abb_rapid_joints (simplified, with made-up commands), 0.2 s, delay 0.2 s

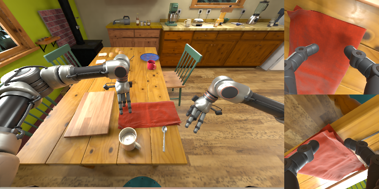R joints 59 68 -61 131 101 -81 -97, 432 -268 830, -14 40 -91, -89 35 30, 39, tips 0 -29 145, 23 102 129, 0 28 146, -23 102 129. L joints 88 28 -87 111 98 -99 -79, 516 118 870, -16 9 -98, 94 31 -12, 40, tips 0 29 145, 23 -103 129, 0 -28 146, -23 -103 129. Torso joints 582. Base. Head 0 45. Camera 131 0 1315, 71 0 -71, 0 -100 0
T_ROB_R: MoveAbsJ [58.6,68.5,-60.9,130.9,100.6,-81.0,-96.9], v10, fine, tool0;
T_ROB_R: g_MoveTo 39.5;
T_ROB_R: Set_thumb [0.0,-29.4,144.8];
T_ROB_R: Set_index [23.0,102.4,129.0];
T_ROB_R: Set_middle [0.0,27.8,146.5];
T_ROB_R: Set_ring [-23.0,102.4,129.0];
T_ROB_L: MoveAbsJ [88.4,28.4,-86.6,110.5,97.9,-99.4,-79.3], v10, fine, tool0;
T_ROB_L: g_MoveTo 39.8;
T_ROB_L: Set_thumb [0.0,29.4,144.8];
T_ROB_L: Set_index [23.0,-102.9,129.0];
T_ROB_L: Set_middle [0.0,-28.1,146.3];
T_ROB_L: Set_ring [-23.0,-102.9,128.9];
Set_torso [582.3];
Set_base [0.0,0.0,0.0];
Set_head [0.0,44.9];

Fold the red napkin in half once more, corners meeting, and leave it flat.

T_ROB_R: MoveAbsJ [53.1,74.8,-58.9,127.7,110.0,-69.0,-92.9], v150, fine, tool0;
T_ROB_R: g_MoveTo 39.7;
T_ROB_R: Set_thumb [0.0,-29.6,144.8];
T_ROB_R: Set_index [23.0,102.4,128.9];
T_ROB_R: Set_middle [0.0,27.9,146.4];
T_ROB_R: Set_ring [-23.0,102.5,128.9];
T_ROB_L: MoveAbsJ [90.8,23.8,-90.3,106.3,95.2,-100.0,-52.6], v100, fine, tool0;
T_ROB_L: g_MoveTo 39.6;
T_ROB_L: Set_thumb [0.0,29.5,144.8];
T_ROB_L: Set_index [23.0,-102.9,129.2];
T_ROB_L: Set_middle [0.0,-28.2,146.2];
T_ROB_L: Set_ring [-23.0,-102.9,129.1];
